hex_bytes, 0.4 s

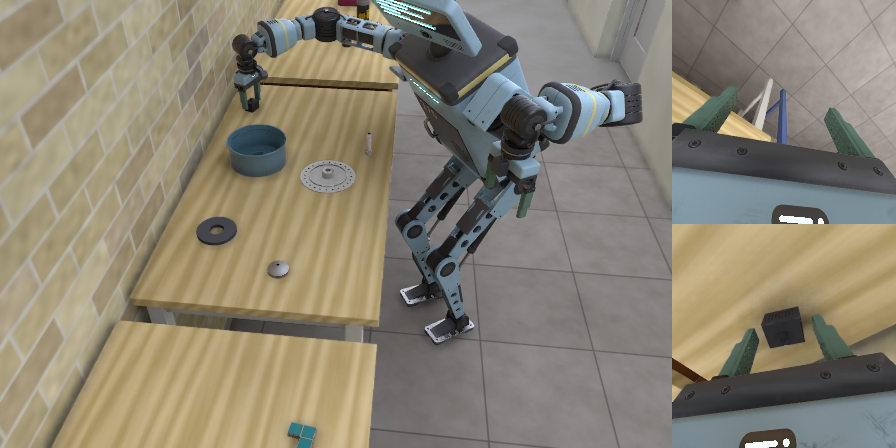R -312 1048 1932, 1 100 1, -49 2 -87, 68. L 383 824 1067, 0 100 0, 40 0 -91, 110. Base. Camera 1081, 0 65 76, 100 0 0

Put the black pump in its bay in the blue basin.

80680282780080080060F800800800800800800000800800800
